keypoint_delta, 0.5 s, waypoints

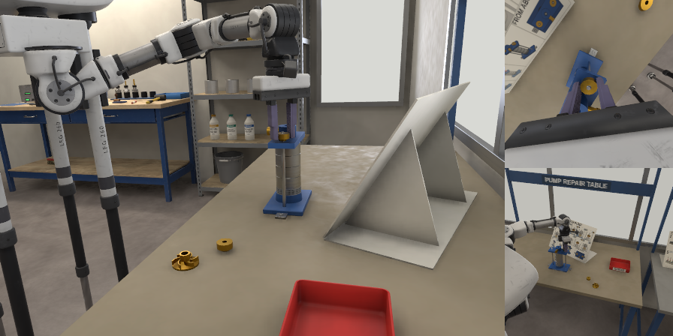R 58 142 789, 0 100 0, -93 0 -36, 29. Base. Camera 322, -1 26 96, 100 5 0

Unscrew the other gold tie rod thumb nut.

R500499499513500505485500495 B500500500
